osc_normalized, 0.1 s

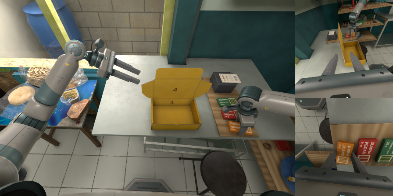R 455 -475 30, -5 -33 -94, 99 -15 0, 57. L 582 64 259, 4 -85 -53, -100 -4 0, 50. Base. Head 2 53. Camera 130 1 704, 60 2 -80, 3 -100 0

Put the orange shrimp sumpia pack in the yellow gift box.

[0.007, 0.029, 0.155, -0.006, 0.002, 0.056, 0.15, 0.000, 0.000, 0.000, 0.000, 0.000, 0.000, 0.22, 0.000, 0.000, 0.000, 0.000, 0.000]
